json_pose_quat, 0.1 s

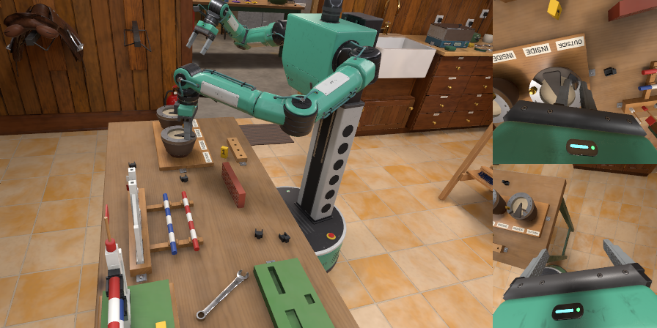R 456 -414 266, 56 12 -82, 20 -98 0, 110. L 678 105 120, 0 0 -100, 52 86 0, 21. Base. Camera 1030 1105 698, -43 -72 -55, -88 46 9
{"right": {"position": [0.456, -0.414, 0.266], "rotation": [0.031, -0.949, -0.098, -0.299], "gripper": 0.110}, "left": {"position": [0.678, 0.105, 0.120], "rotation": [0.002, 0.268, 0.963, 0.001], "gripper": 0.021}, "base": [0.000, 0.000, 0.000]}

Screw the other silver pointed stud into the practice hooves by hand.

{"left": {"position": [0.677, 0.105, 0.120], "rotation": [0.001, 0.036, 0.999, 0.002]}}
